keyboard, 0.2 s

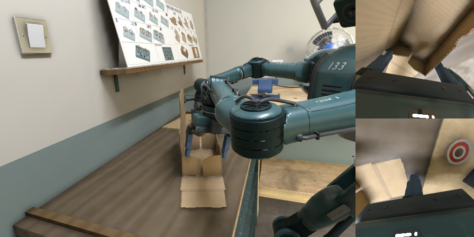R 80 336 1029, -11 99 2, 9 -1 100, 0. L 68 295 660, -20 98 -4, 95 20 22, 110. Base. Camera 1165, -2 26 97, 100 7 0

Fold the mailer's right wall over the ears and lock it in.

R> a1 f1 L> x1
